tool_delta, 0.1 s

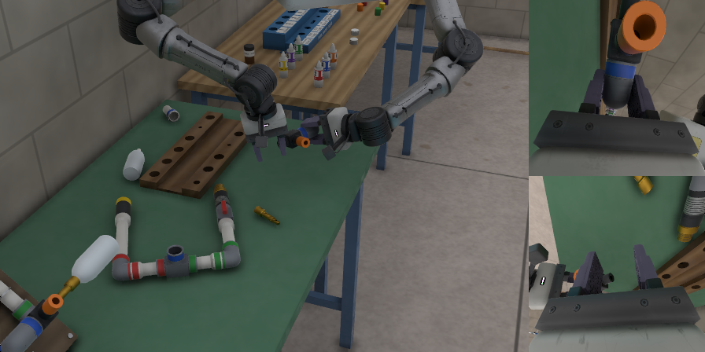R -6 764 1317, 16 98 9, -97 17 -15, 46. L 95 794 1462, -84 29 46, -25 -96 15, 34. Base. Camera 1730, -1 53 84, 100 3 0

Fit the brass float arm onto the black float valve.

R533525530487501456497 L500500500500500500466 B500500500
